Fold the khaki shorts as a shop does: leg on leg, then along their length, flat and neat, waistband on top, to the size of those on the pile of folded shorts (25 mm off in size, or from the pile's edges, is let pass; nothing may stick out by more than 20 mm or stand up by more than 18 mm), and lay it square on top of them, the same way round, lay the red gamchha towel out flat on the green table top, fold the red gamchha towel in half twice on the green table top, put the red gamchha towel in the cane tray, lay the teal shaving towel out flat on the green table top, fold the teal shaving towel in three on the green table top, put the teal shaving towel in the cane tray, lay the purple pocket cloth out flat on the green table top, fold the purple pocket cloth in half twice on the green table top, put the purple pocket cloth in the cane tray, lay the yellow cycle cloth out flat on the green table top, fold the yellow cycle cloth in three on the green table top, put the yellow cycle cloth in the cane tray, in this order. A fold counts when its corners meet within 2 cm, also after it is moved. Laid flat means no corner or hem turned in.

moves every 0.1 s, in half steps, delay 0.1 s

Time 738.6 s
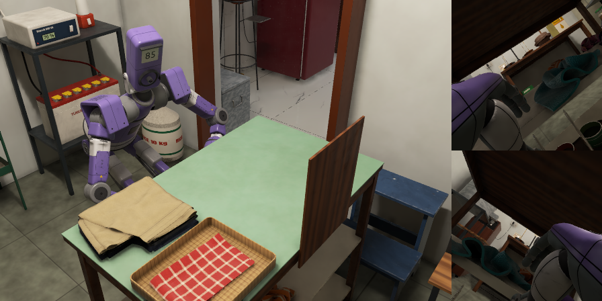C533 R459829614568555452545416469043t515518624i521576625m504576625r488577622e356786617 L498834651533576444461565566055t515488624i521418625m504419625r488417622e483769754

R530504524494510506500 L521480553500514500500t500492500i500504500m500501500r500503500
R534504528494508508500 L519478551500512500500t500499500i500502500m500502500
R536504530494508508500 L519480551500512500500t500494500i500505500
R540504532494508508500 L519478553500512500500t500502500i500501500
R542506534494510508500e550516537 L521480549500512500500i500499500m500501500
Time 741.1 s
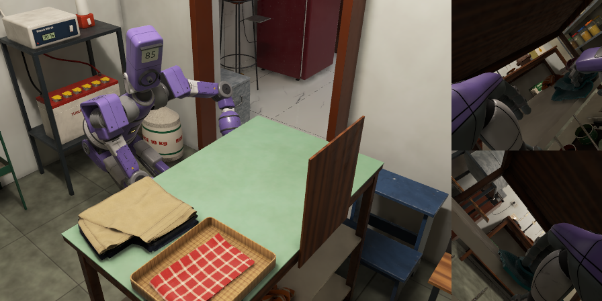C533 R488833632540560431554424465044t515518624i521576625m504576625r488577622e392791646 L511821680517577438480564574050t515486624i521421625m504421625r488420622e487744774

R502496504495498488500e508496494
R504494504495498484500
R506494506495498482500e520492501
R510498505495498484500
R516500503495498488500
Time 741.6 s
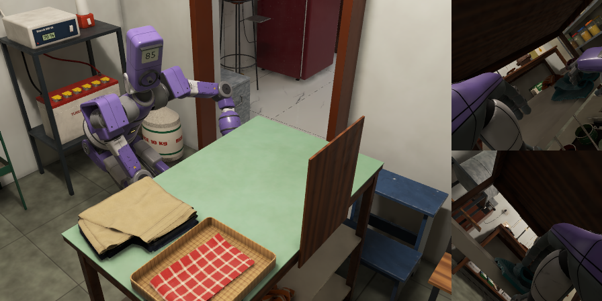C533 R489832633548551429545416470044t515518624i521576625m504576625r488577622e396790646 L511820680517577438480564574050t515486624i521421625m504421625r488420622e487744774

R522504503498498492500e533486516
R524502503498498494500e537482518
R524500501500500494500
R518500499500500496500
R510502499
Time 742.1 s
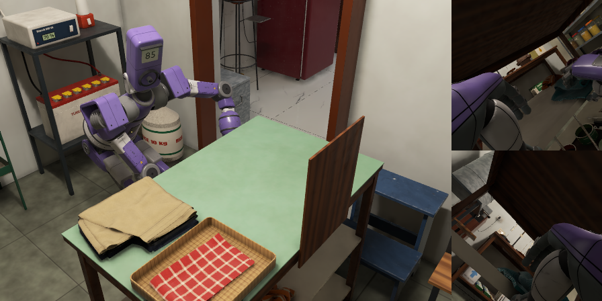C533 R495832633552547429540413472044t515518624i521576625m504576625r488577622e404786651 L511821680517577438480564574050t515486624i521421625m504421625r488420622e487744774

R504502500
hold
hold
R498496498
R496490496
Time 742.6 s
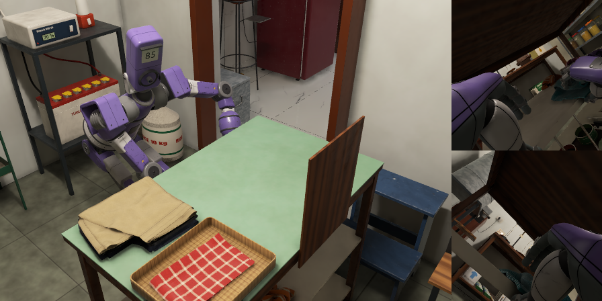C533 R495832633552547429540413472044t515518624i521576625m504576625r488577622e404786651 L511821680516577438480564574050t515486624i521421625m504421625r488420622e487744774

R496488494
R498488494
hold
R500496498
hold
